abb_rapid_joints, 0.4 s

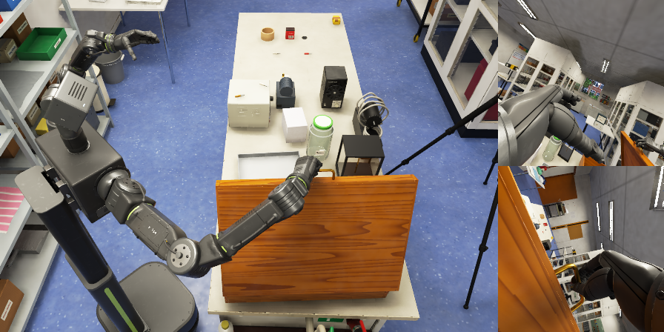R joints 50 93 -20 76 126 -56 -74, 497 -572 535, 72 -16 -68, 58 68 46, 0, tips 13 37 103, 21 46 106, 7 51 106, -8 35 48, -18 35 43. L joints 80 62 -28 128 -94 44 -87, 401 113 675, 9 -98 -18, -93 -2 -37, 81, tips 13 10 103, 18 -89 104, 3 -89 105, -11 -90 102, -24 -88 86. Torso joints 893. Camera -118 -970 1368, 45 49 -75, 73 -68 -1
T_ROB_R: MoveAbsJ [50.1,93.1,-20.3,75.6,125.9,-55.9,-73.6], vmax, fine, tool0;
T_ROB_R: g_MoveTo 0.0;
T_ROB_R: Set_thumb [12.7,37.1,103.2];
T_ROB_R: Set_index [21.4,46.2,106.1];
T_ROB_R: Set_middle [6.9,51.1,106.1];
T_ROB_R: Set_ring [-8.1,35.0,47.7];
T_ROB_R: Set_little [-18.2,34.6,43.3];
T_ROB_L: MoveAbsJ [79.9,62.3,-28.3,127.7,-93.7,44.4,-86.5], vmax, fine, tool0;
T_ROB_L: g_MoveTo 80.6;
T_ROB_L: Set_thumb [12.6,10.3,103.3];
T_ROB_L: Set_index [17.8,-89.0,104.3];
T_ROB_L: Set_middle [3.3,-89.5,105.3];
T_ROB_L: Set_ring [-10.6,-90.1,102.1];
T_ROB_L: Set_little [-23.6,-87.9,85.7];
Set_torso [892.6];

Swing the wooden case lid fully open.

T_ROB_R: MoveAbsJ [59.0,102.9,-32.8,62.7,140.4,-60.3,-88.8], vmax, fine, tool0;
T_ROB_R: g_MoveTo 0.3;
T_ROB_R: Set_thumb [16.7,66.2,85.2];
T_ROB_R: Set_index [15.1,25.8,97.2];
T_ROB_R: Set_middle [3.5,30.6,95.5];
T_ROB_R: Set_ring [-9.1,36.2,46.6];
T_ROB_R: Set_little [-17.9,34.3,43.5];
T_ROB_L: MoveAbsJ [79.9,62.2,-28.4,127.4,-93.6,44.4,-86.9], vmax, fine, tool0;
